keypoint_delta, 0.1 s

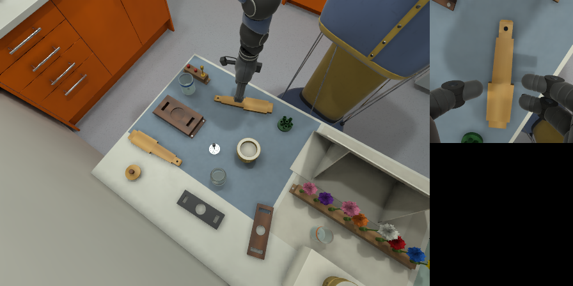R 68 686 453, -7 100 -3, 21 4 98, 48, tips 0 -36 162, 15 35 161, -15 35 161. Base. Camera 782, -4 94 33, 100 4 0

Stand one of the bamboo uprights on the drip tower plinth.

R493523497515504503519498511t500499501i500499498m500499498 B500500500
